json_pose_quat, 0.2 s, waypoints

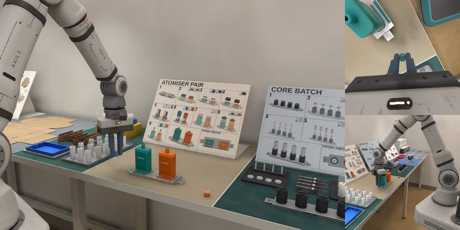R 497 145 861, 0 0 -100, -97 23 0, 16. Base. Camera -61 -696 1208, 68 70 -21, 72 -70 0
{"arm": {"position": [0.497, 0.145, 0.861], "rotation": [0.001, -0.621, 0.784, 0.002], "gripper": 0.016}, "base": [0.000, 0.000, 0.000]}

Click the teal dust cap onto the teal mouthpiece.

{"arm": {"position": [0.503, 0.133, 0.915], "rotation": [0.000, -0.621, 0.783, 0.002], "gripper": 0.010}}
